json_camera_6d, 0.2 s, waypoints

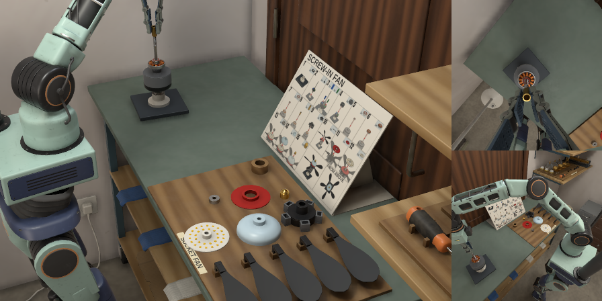R -221 -381 2128, 1 84 54, 99 7 -12, 15. Base. Camera 1122, -1 -84 -54
{"arm": {"position": [-0.221, -0.381, 2.128], "rotation": [0.141, -0.537, 0.832, 0.990, 0.069, -0.124], "gripper": 0.015}, "base": [0.000, 0.000, 0.000]}

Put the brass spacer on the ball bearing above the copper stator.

{"arm": {"position": [-0.220, -0.352, 2.147], "rotation": [0.143, -0.538, 0.831, 0.990, 0.069, -0.125], "gripper": 0.000}, "base": [0.000, 0.000, 0.000]}
